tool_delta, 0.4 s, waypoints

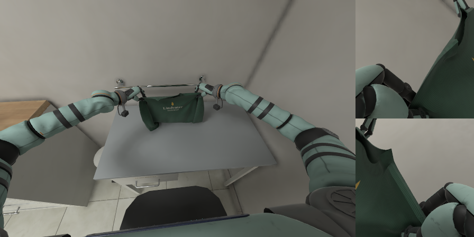R 98 408 503, -40 84 36, -63 -54 56, 0, tips 12 33 105, 18 39 105, 2 39 106. L -173 407 476, 33 84 44, -50 55 -67, 0, tips 12 -31 105, 18 -41 105, 3 -38 105. Base. Head -6 49. Camera 881, 0 77 64, 100 0 0

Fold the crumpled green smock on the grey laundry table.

R528449519503499502500t504529485i496482490m503489494 L530550520498498498500t504470485i497520489m501509494 B500500500 E501500
